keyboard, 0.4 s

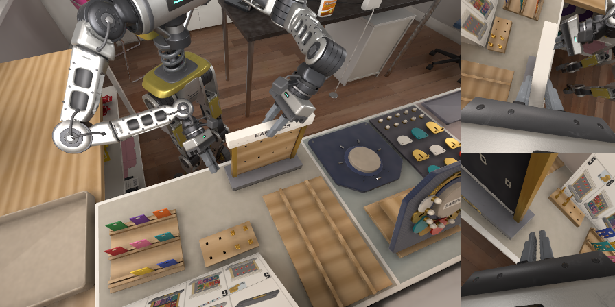R -71 601 342, 43 65 -62, -31 -54 -78, 9. L 89 443 374, -47 86 -17, -34 0 94, 26. Base. Camera 1491, -2 83 55, 100 3 0

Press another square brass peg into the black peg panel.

R> a9 r11 s98 i21 e19 l2 L> x26
